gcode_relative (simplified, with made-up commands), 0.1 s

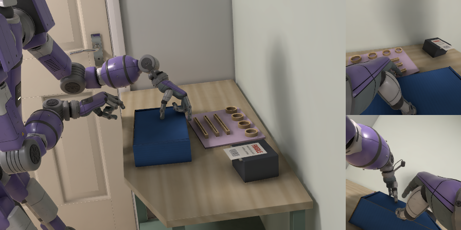R 304 198 131, 69 31 -66, 68 5 73, 17, tips 15 24 124, 15 70 125, 6 43 74, -10 40 66. L 503 229 84, -8 -58 -81, -99 -7 14, 57, tips 15 2 124, 15 -95 125, 6 -44 74, -10 -40 66. Base. Camera 633 -1491 815, -7 92 -39, 100 4 -9

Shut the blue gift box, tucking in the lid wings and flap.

T1 G91 G1 X7.6 Y-5.9 Z-0.8 A0.5 B-0.6 C0.0 S11.0
T1 M100 (index) 0.0 -0.9 0.0
T2 G91 G1 X-0.1 Y0.1 Z4.0 A0.0 B0.0 C0.0 S47.9
T2 M100 (thumb) 1.1 0.7 -0.1
